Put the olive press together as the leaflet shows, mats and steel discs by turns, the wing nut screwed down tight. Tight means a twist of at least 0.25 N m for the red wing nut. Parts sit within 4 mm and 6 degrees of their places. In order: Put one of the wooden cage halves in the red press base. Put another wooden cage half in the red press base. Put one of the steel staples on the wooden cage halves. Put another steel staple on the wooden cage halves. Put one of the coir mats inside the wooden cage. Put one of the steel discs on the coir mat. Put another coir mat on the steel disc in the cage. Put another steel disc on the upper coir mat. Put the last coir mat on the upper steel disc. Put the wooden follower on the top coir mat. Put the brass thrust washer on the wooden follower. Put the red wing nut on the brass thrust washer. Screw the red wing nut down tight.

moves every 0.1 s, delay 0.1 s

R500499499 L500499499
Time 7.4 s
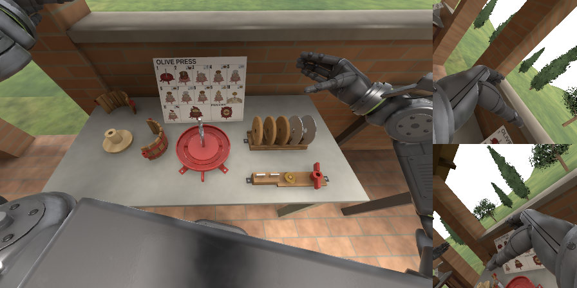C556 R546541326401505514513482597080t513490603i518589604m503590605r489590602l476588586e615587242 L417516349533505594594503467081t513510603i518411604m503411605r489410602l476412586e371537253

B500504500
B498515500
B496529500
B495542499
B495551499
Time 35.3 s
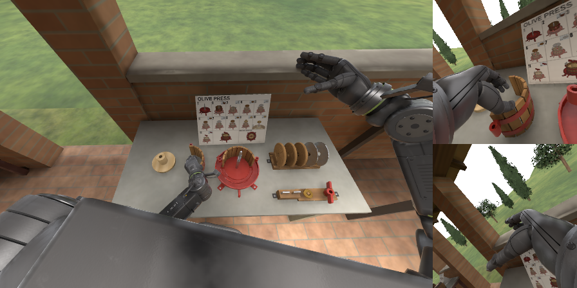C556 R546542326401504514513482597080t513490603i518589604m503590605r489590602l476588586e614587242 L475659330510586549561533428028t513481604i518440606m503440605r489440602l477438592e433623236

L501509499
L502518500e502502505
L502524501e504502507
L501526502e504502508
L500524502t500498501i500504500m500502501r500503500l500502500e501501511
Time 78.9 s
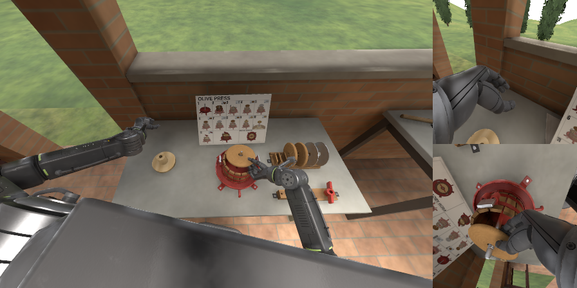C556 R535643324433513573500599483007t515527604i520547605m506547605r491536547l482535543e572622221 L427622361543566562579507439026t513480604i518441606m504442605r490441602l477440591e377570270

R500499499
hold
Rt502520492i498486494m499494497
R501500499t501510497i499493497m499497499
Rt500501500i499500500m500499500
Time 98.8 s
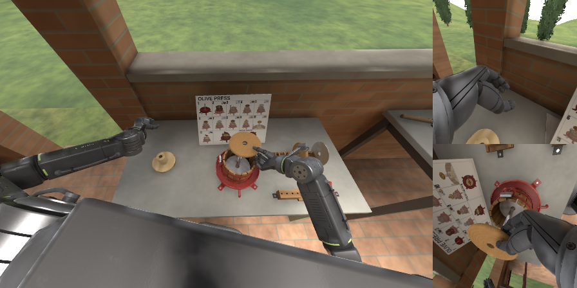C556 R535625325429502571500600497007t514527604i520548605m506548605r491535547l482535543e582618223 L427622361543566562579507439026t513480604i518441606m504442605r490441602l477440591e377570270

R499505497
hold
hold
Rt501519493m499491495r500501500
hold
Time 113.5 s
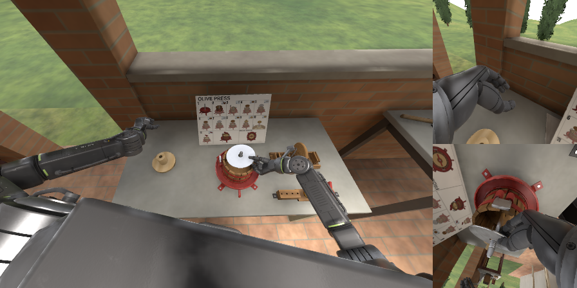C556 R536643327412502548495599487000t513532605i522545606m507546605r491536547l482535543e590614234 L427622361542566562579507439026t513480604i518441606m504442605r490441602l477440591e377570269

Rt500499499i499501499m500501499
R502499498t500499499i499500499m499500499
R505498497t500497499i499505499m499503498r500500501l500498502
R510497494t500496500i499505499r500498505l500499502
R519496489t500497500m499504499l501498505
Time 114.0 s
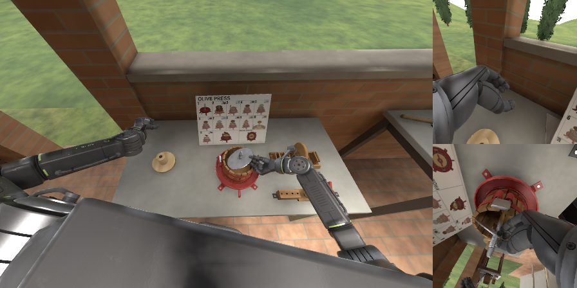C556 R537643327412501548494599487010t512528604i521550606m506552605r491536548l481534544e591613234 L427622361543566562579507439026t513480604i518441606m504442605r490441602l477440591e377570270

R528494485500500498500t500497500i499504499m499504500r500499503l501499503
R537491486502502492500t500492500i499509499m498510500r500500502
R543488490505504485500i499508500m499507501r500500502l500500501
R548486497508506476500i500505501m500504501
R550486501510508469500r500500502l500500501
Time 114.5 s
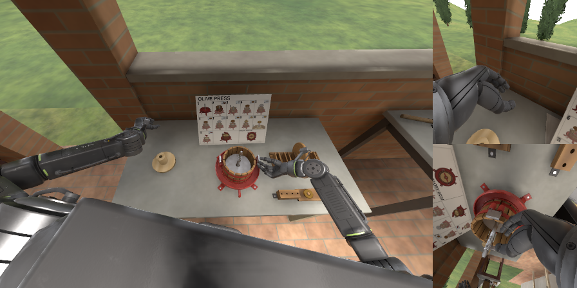C556 R551640323414510551505599490028t512520604i519561605m505561605r491534553l482533548e600607227 L427622361543566562579507439026t513480604i518441606m504442605r490441602l477440591e377570270

R553487504512509464500l500500501
R554490504512509462500m500499500r500500502l500500501
R555494503511508461500l500500501
R556498502510508460500
R556502501510507460500l501500501
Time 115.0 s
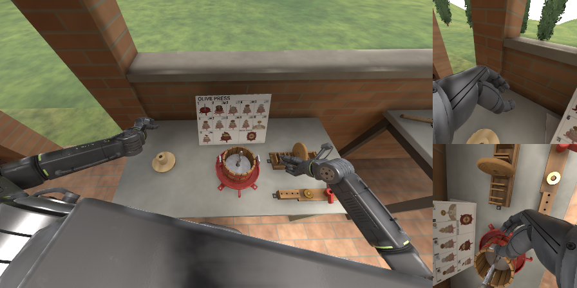C556 R575637325435541564555583502029t512518604i520561606m505561605r491534556l482533549e607600222 L427622361543566562579507439026t513480604i518441606m504442605r490441602l477440591e377570270

R556506500509506459500
R555511498508505459500
R554517497507505459500e493507493
R551524496506504459500e489511495
R547529497504503461500
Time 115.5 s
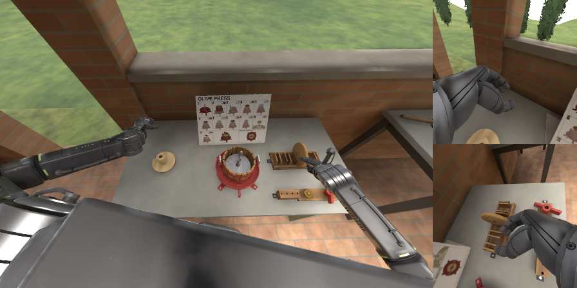C556 R600642325472561574593537505029t512518604i520561606m505560605r491534556l482533550e606600218 L427622361542566562579507439026t513480604i518441606m504442605r490441602l477440591e377570270

R536531502503502468500
R524529508502502477500
R512524512
R504517511500501494500
R500510508
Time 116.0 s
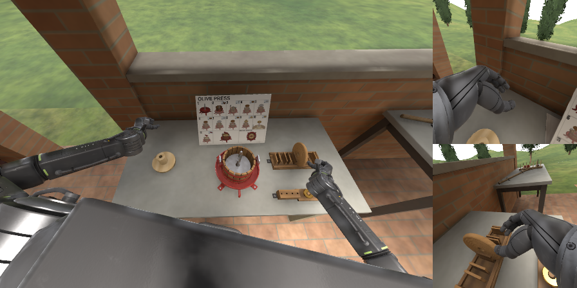C556 R613653328497564577600501503029t512518604i520561606m505560605r491534556l482533550e599607222 L427622361542566562579507439026t513480604i518441606m504442605r490441602l477440591e377570270

R500504503
hold
hold
hold
hold
R500502502
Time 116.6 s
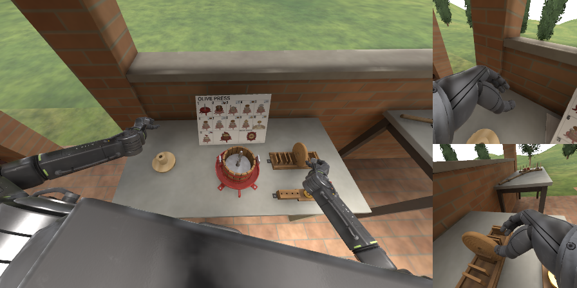C556 R613655329498564577600500503029t512518604i520561606m505560605r491534556l482533550e598608223 L427622361542566562579507439026t513480604i518441606m504442605r490441602l477440591e377570270

R500506506
R500511513
R500516519
R499518522e489507525
R499517521t500502500i500497500m500497500
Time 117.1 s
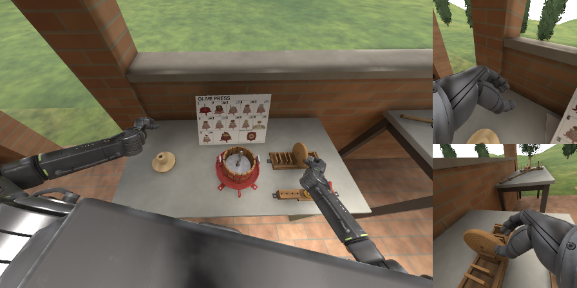C556 R613660336498564577600500503029t512518604i520561606m505560605r491534556l482533550e595611230 L427622361542566562579507439026t513480604i518441606m504442605r490441602l477440591e377570270

R499513516t500504500i500494500m500495500
R500509510m500495500
Rt500504500i500494500m500495500
R500501501t500503500i500494500m500495500
Rt500503500i500494500m500495500
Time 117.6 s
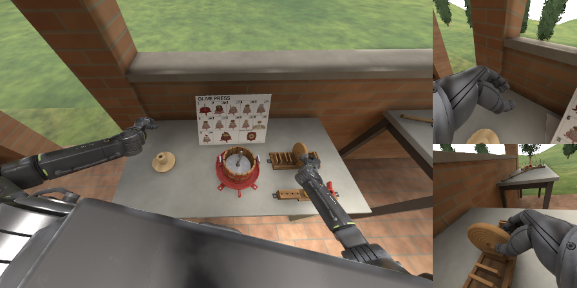C556 R613664340498564577600500503017t512523604i520553606m505553605r491534556l482533550e592612235 L427622361542566562579507439026t513480604i518441606m504442605r490441602l477440591e377570270

Rt500503501i500494500m500495500
Rt500503501i500494500m500495500
Rt500504500i500498500m500495500
Rt501505499i499496499m500498499
Rt501513495i499493497m500495497r500500498l500500499
R500497499t502520492i498489495m500492495l500500498
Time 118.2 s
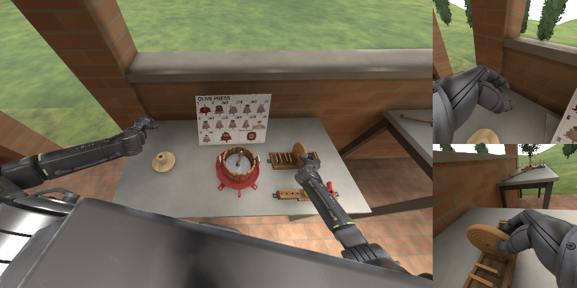C556 R613664340498564577600500503010t513525605i520548606m505549606r491534556l482533550e592612235 L427622361542566562579507439026t513480604i518441606m504442605r490441602l477440591e377570270

R500492499t502522491m500491495r500500497
R501482499i497489495m499490495l501500498
R501473499i497489496r500500498l501500498
R500464499r500500498
R500458499r500500498l500500498e517488494
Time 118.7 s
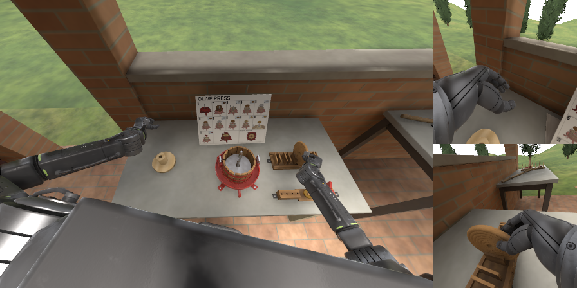C556 R613658340498564577600500503007t512528604i519547606m505548605r491534552l483533547e595611233 L427622361542566562579507439026t513480604i518441606m504442605r490441602l477440591e377570270

R500456499e518486496
R500458499t503520493i498488495m500491496r500500498l500500498
R500466500
R500476500r500501498l500501498
R500487499
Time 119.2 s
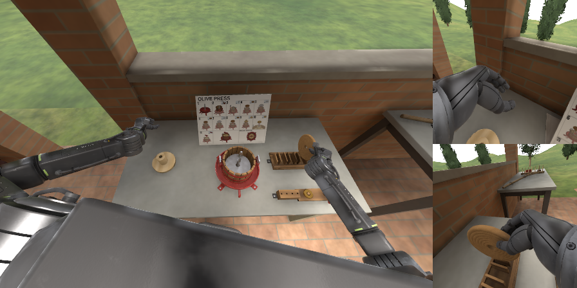C556 R613642340498564577600500503007t512528604i519547606m505548605r492533550l482533544e601606232 L427622361542566562579507439026t513480604i518441606m504442605r490441602l477440591e377570270

R500494499
Rr500501498l500501499
hold
hold
R494496493499499504500
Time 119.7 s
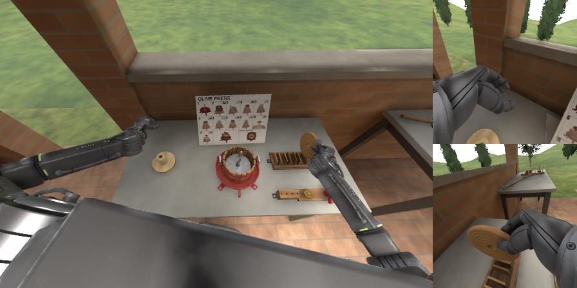C556 R613639340498564577600500503007t512528604i519547606m506548605r492535547l482535543e601606232 L427622361542566562579507439026t513480604i518441606m504442605r490441602l477440591e377570270

R488492486498498509500
R477485474496497517500e516486479
R466479463495495525500e522479472
R458475454493494530500e525472468
R453473451492493533500e524469467
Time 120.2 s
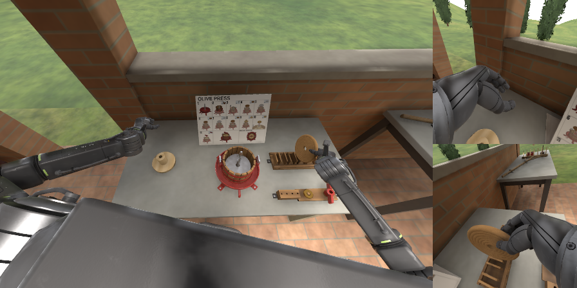C556 R602633329478565573596526506007t512528604i519547606m506548605r492535547l482535542e608599222 L427622361543566562579507439026t513480604i518441606m504442605r490441602l477440591e377570270

R450474453491493534500e521469471
R448476459491492535500e517472476
R446480469491492536500e510482486
R444485481491492536500e503495497
R441491495491493536500e494511511
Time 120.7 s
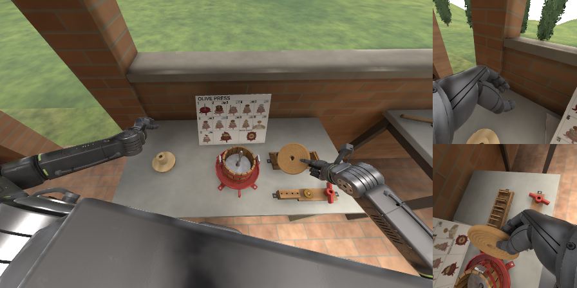C556 R579624313441553561571570509007t512527604i519547606m506548605r492535547l482535542e613590214 L427622361542566562579507439026t513480604i518441606m504442605r490441602l477440591e377570270

R438495508492493537500
R435500520492493537500
R433503528492492538500
R431505532492492537500
R433506531492492536500
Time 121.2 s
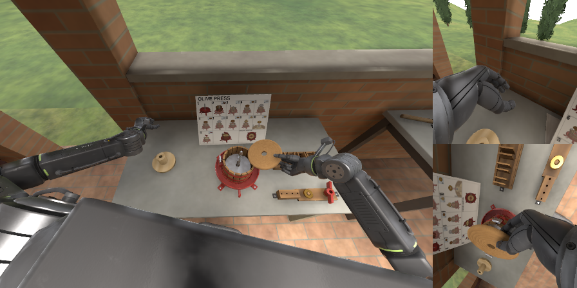C556 R551623321415520549524597503007t512527604i519547606m506548605r492535547l482535542e603604227 L427622361542566562579507439026t513480604i518441606m504442605r490441602l477440591e377570270

R449511524494494527500
R468514514496497517500
R485512506
hold
R499502499500500501500
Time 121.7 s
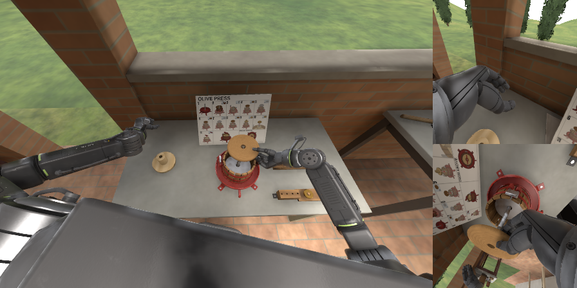C556 R537627327410501544499600497007t512527604i519547606m506548605r492535547l482535542e593612235 L427622361542566562579507439026t513480604i518441606m504442605r490441602l477440591e377570269

hold
hold
hold
R501502499
R501504499500500501500
R501509499501500503500
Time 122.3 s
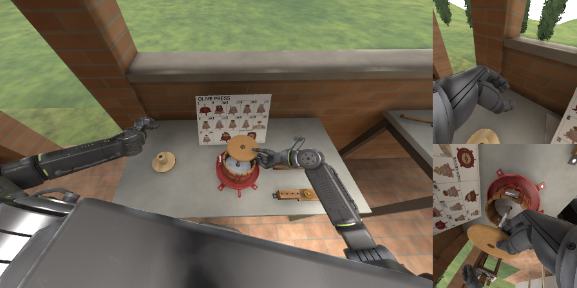C556 R537628328410500544499600497007t512527604i519547606m506548605r492535547l482535542e593612235 L427622361543566562579507439026t513480604i518441606m504442605r490441602l477440591e377570270

R501513499501500504500
R501516499
R500516499501500503500
R500515498
R500515498
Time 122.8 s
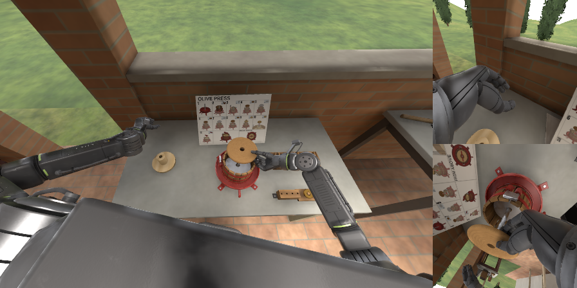C556 R537634328410495543494600498007t512527604i519547606m506548605r492535547l482535542e590613234 L427622361542566562579507439026t513480604i518441606m504442605r490441602l477440591e377570270

R501515499
R501515499500500499500
R500515499497500494500t503521492i499489496r500501500
R500514499495500489500
R500511499494501486500
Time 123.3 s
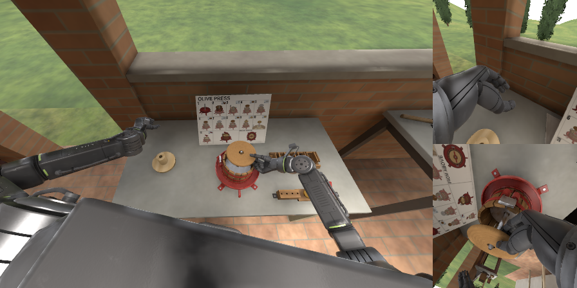C556 R537641328410501543499600496007t512527604i521547606m506548605r492536547l482535542e589614234 L427622361542566562579507439026t513480604i518441606m504442605r490441602l477440591e377570270

R501507499494501487500
R501504499
R501501499498500496500
hold
hold
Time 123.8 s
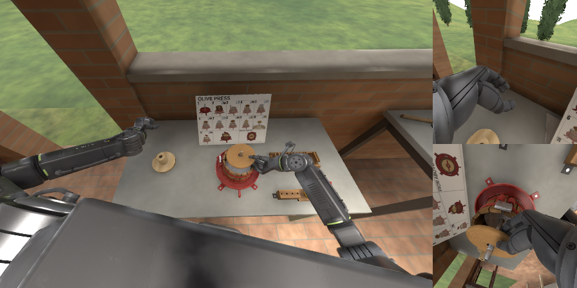C556 R537644328411514544511599490007t512527604i521547606m506548605r492536547l482535542e590613237 L427622361543566562579507439026t513480604i518441606m504442605r490441602l477440591e377570270

hold
Lt500501500i500499500
Lt499507501i500491501m500495501r500504498l500501500
Lt499518501i501481501m500485502r501518488l502511496
Lt500526500i502474499m501475501r501523473l505525483
Lt501524498m502475499r502520461l505526468
Li501488497m501483498r501508467l503515467
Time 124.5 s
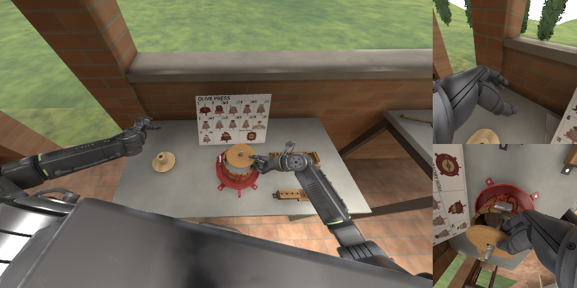C556 R537644328411514544511599490007t512527604i521547606m506548605r492536547l482535542e590613237 L427622361542566562579507439068t512501606i519419606m504423607r491463582l481459581e377570270

Lr500502484l501504478
Li500497499r500500496
Lm500499500r500500498
Rt502511497i498495498m499495498 L500502497t500495501i500509501m500506500r500499497l500499497
R501500498t499500500i500499500m500499500 L498508494499500501500t500489501m500511500
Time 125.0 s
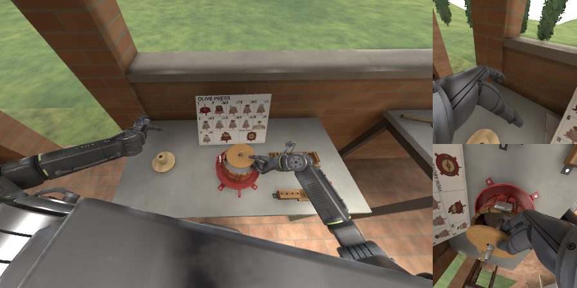C556 R537644328411514544511599490007t513527604i521547606m506548605r492536547l482535542e590613237 L427622361543566562579507439081t513510604i520413604m505412605r492467557l482468552e377570269

Rt500499500i500501500m500501500 L495519489497501501500t499492501m500505500
Rt500499500i500502500m500502500 L491531483495502502500t499494500i500503500m500505500l500500499
Rt500499500i500502500m500502500 L488542477493503502500t500493501i500505501m500504500l500500499
Rt500499500i500503500m500503500 L485550473492503503500t500499500i500501500m500502500
R503499498t500495499i500509499m500507499r500500501l500499503 L484555471491503503500m500501500
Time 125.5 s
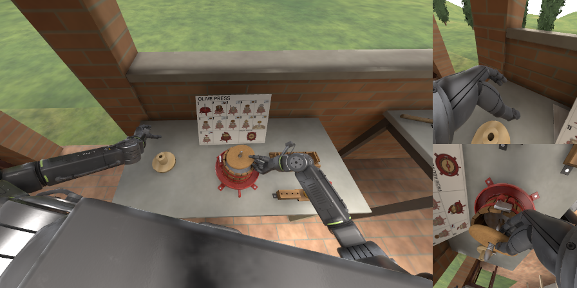C556 R537644327411514544511599490014t512524605i521550606m506551606r492536547l482535542e590613236 L423636354543571556577505436063t513498605i520423606m505422605r491466555l482467550e377572267

R508498496t500496499i499507499m500505499r500498505 L484557470491503503500
R516497492t500499500i499504500m500503500r500499504l500498505 L487554474492502503500
R526495486500499499500i499501500l500499503 L491548481494501503500e507521495
R537495482500498494500t500496500i499505500m500506500r500500502 L496538489496501502500
R547497480501495486500t500490500i500511500m500511500l501500501 L500527495
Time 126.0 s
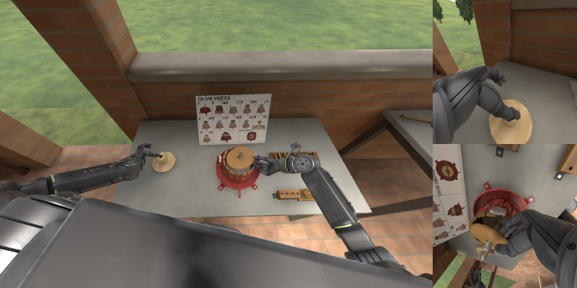C556 R545642324411516543513599490023t512521605i520557605m506557605r492535552l481533547e596610233 L418659344542578547574501433066t513500605i520422605m505421605r491466555l482467550e379579264

R554499479503492477500t500485500i500516500m500516500r500500502l501500501 L501516498
R559502478504489468500t501484500i500515500m500515500r500500502l501500501e541461490 L501508499
R562504478504487462500l500500501e541457491
R563504478504487460500l500500502e536458491
R563505477504487459500t500498500r500500501
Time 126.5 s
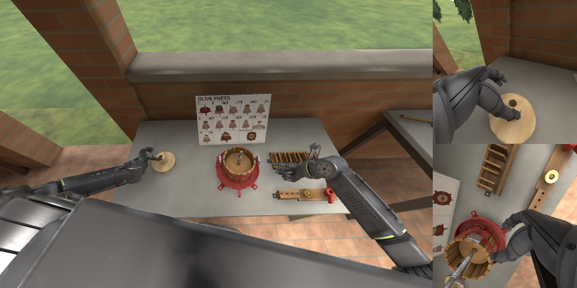C556 R570645315422553532556583501060t513502605i520576606m506576605r492534554l482533549e611595227 L418663344541578546574500433066t513500605i520422605m505421605r491466555l482467550e380583263

R562505477504486459500i500501500
R561506477504486459500r500499501
R560506477504486459500
R559506477504487459500
R557507477504488460500
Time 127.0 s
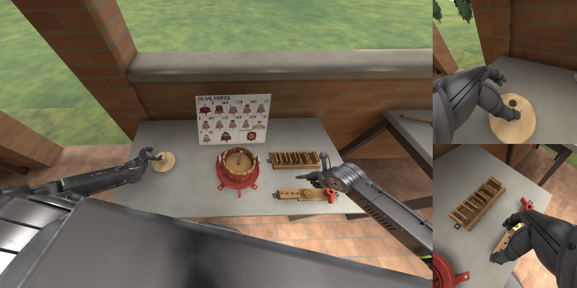C556 R597648305460588524591536520062t513502605i520577606m506576605r492534556l482533550e619582221 L418663344541578546574500433066t513500605i520422605m505421605r491466555l482467550e380583263

R550506480503489465500
R538505485503492474500
R524503490502495483500
hold
R504501497
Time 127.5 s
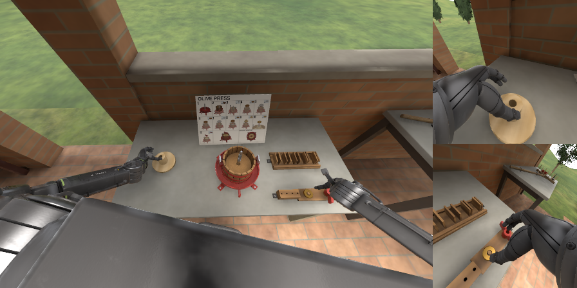C556 R614651299491596525595501531062t513502605i520577606m506576605r492533556l482533550e621577217 L418663344541579546574500433066t513500605i520422605m505421605r491466555l482467550e380583264

hold
hold
hold
L501504500
L503509500e506512496
L504517501e511522492
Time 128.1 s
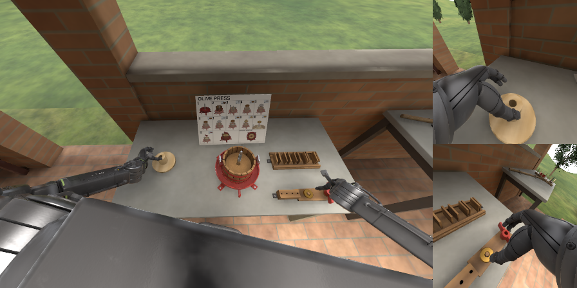C556 R614651299492597525595500531062t513502605i520577606m506576605r492533556l482533550e621578216 L418664344541579546574500433066t513500605i520422605m505421605r491466555l482467550e381584263

L505523501e515528489
L504525501e518530489
L503524502t500497500i500504500m500503500
L502519501t500495500i500506500m500505500
L502513501i500506500
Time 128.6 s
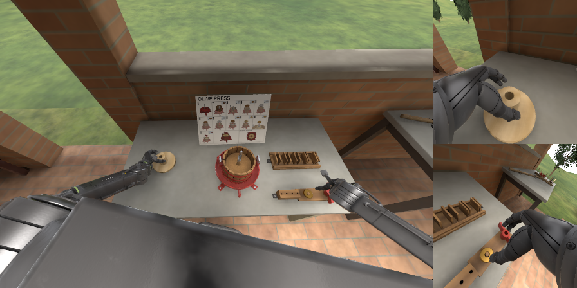C556 R614651299492597525595500531062t513502605i520577606m506576605r492533556l482533550e621578216 L420674346541578546574500433061t513498605i520425605m505424605r491466555l482467550e388595260

Lt500495500i500506500m500505500
Lt500495500i500506500m501505500
L500500499i500505500m501505500
Lt500496500i500505500m500505500
Lt500496500i501500500m500505500
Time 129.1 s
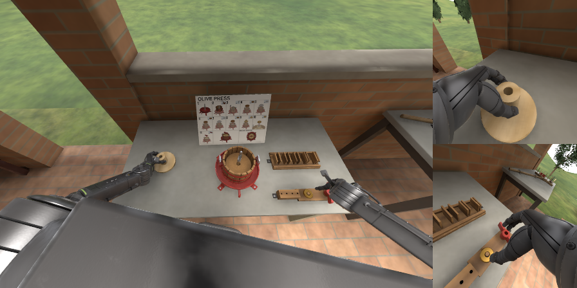C556 R614651299492597525595500531062t513502605i520577606m506576605r492533556l482533550e621578216 L420676346541579546574500433047t513491605i520432605m506431605r491466555l482467550e389597259

Lt500496500m500505500
Lt500499500i500501500m500501500
Lt501486498i499508499m500507498r500500499l500500499
Lt502472494i498515498m499514496r500500497l500500498
L500499499t503463488i498519496m499519494l501500498
L500496499t503464489l501499498
L499491499t503463488i498520496m500520494r500500498l501499498
L499480499r500500498
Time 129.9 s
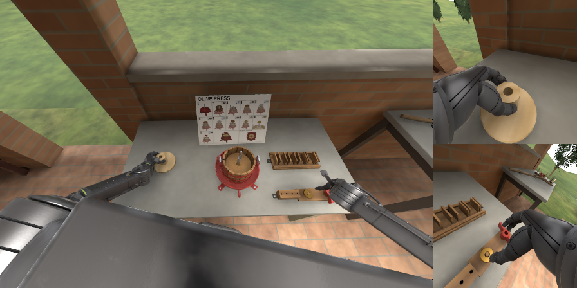C556 R614651299492597525595500531062t513502605i520577606m506576605r492533556l482533550e621578216 L420676346541579546574500433041t512488604i520434605m505434605r491466553l482466547e388596259

L499471499r500500498l500500498
L500468499t504462487i499519496r500500498l500500498
L500471499
L500481499m499519494r500499498l500500498
L500490499
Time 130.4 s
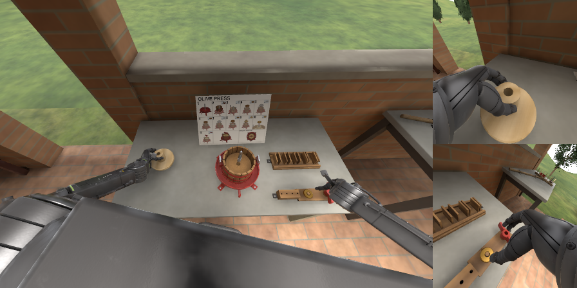C556 R614651299492597525595500531062t513502605i520577606m506576605r492533556l482533550e621578216 L420665346541579546574500433041t512488605i521435605m506434605r492466550l482466545e383588260

hold
hold
Lr500499499l500499499
hold
L503496500500501500500
L507491502500502500500
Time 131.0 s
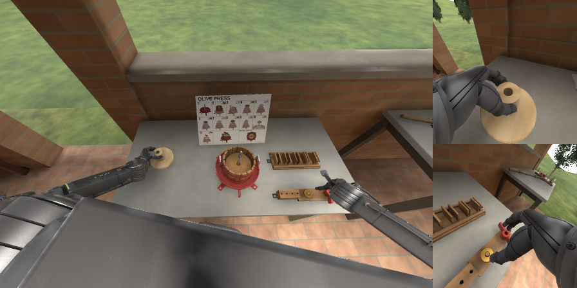C556 R614651299492597525595500531062t513502605i520577606m506576605r492533556l482533550e621578216 L421663346541579546574500433041t512488605i520435605m505434605r492465548l482465543e383588260

L517482506500505500500
L529471510500508500500
L539461514500510500500e498489519
L546455516500512500500e499489522
L548451517500513500500
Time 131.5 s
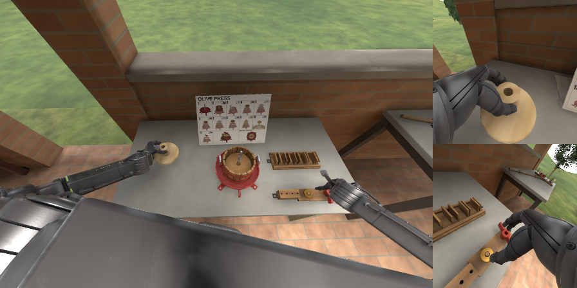C556 R614651299492597525595500531062t513502605i520577606m506576605r492533556l482533550e621578216 L433651350546579541566500425041t512488605i520435605m505434605r492465548l482465543e382585266

L549450517500514499500t506463487r500499499
L549450518500514499500
L549450518500514499500
L550450518500514499500
L550450517500514500500
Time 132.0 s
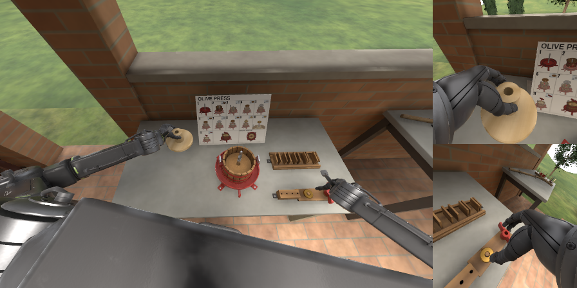C556 R614651299492597525595500531062t513502605i520577606m506576605r492533556l482533550e621578216 L454631358553579531550500414041t514488605i520434605m505434605r492464547l482465543e386584276

L550453514500515500500e519502532
L550457509501515500500e521502532
L551464502500515499500e522503529
L553471493500516499500e524506526
L555479484500516499500t502463487i498520495e524508522
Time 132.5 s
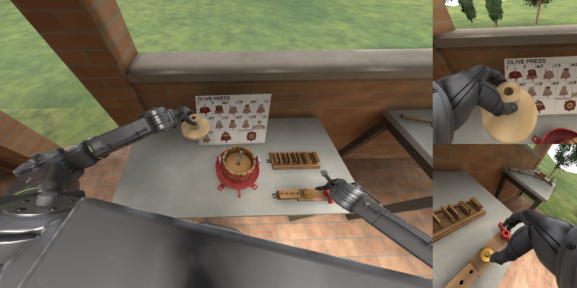C556 R614651299492597525595500531062t513502605i520577606m506576605r492533556l482533550e620578216 L477614361559579518530499405041t514488605i520434605m505434605r492464547l482465543e394586289

L556486476500517499500e525511519
L556493469500517499500e526513516
L557498464500518499500e527514514
L557500460500518499500
L557502459500519500500
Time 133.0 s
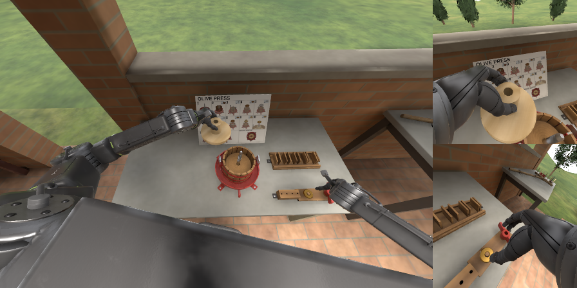C556 R614651299492597525595500531062t513502605i520577606m506576605r492533556l482533550e620577216 L501611348562579502505499400041t512488605i520435605m505434605r492464547l482465543e406591296

L557502459500519500500
L557502460500518499500
L547506466500515499500e532511509
L531511477500510499500
L515512488
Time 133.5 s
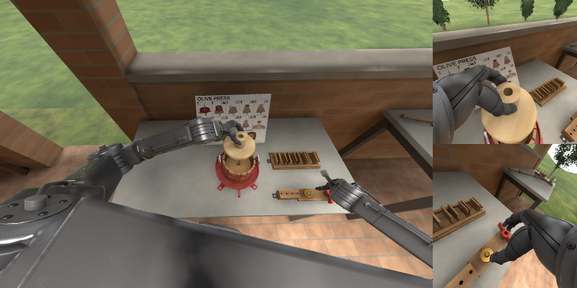C556 R614651299491597525595500531062t513502605i520577606m506576605r492533556l482533550e620577216 L523614333561579488481499402041t512488604i520435605m505434605r492464547l482465543e419597300

L504508495
hold
L498500499
hold
hold
hold
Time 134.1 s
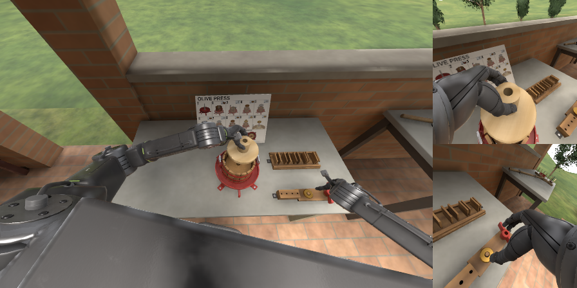C556 R614651299491597525595500531062t513502605i520577606m506576605r492533556l482533550e620577216 L525616332561578487480499402041t512488604i520435605m505434605r492464547l482465543e420599300

hold
L497499499
hold
hold
L498498500
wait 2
